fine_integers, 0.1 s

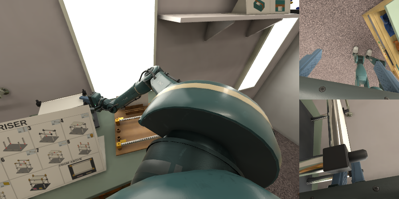R 659 -395 144, 99 15 1, -1 0 100, 9. L 415 339 300, 0 0 -100, 0 -100 0, 110. Base. Head -64 38. Camera 67 -77 571, 34 -71 -62, -90 -44 0
65871,-39544,14364,11270,13149,13208,939,41494,33942,30003,31413,7,-4,11000,0,0,0,-11173,6690

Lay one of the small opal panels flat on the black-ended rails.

65880,-39549,14333,11235,13107,13219,1413,41507,33942,29981,31413,7,-6,11000,1,-1,-1,-11170,6691
